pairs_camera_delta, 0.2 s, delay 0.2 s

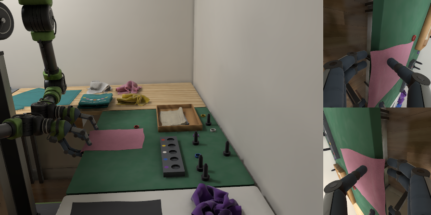R -312 161 1096, 73 63 25, -68 70 21, 40, tips 0 -29 145, 12 28 147, -12 27 147. L -319 111 1240, 73 63 26, 68 -70 -21, 39, tips 0 29 145, 12 -28 146, -12 -28 146. Base. Camera 509, -2 -94 -33

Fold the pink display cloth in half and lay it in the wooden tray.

R: position x=+10 y=-7 z=-2 rotation rx=+0.1 ry=-0.1 rz=-0.1 grip=+1 thumb thumb_x=+0 thumb_y=+0 thumb_z=-1 index index_x=+0 index_y=-1 index_z=-1 middle middle_x=+0 middle_y=+0 middle_z=+0 | L: position x=+11 y=-6 z=-2 rotation rx=+0.0 ry=+0.1 rz=-0.1 grip=+1 thumb thumb_x=+0 thumb_y=+1 thumb_z=+0 index index_x=+0 index_y=+0 index_z=+0 middle middle_x=+0 middle_y=+0 middle_z=+0 | base forward=+0 left=+0 turn_left=+0.0
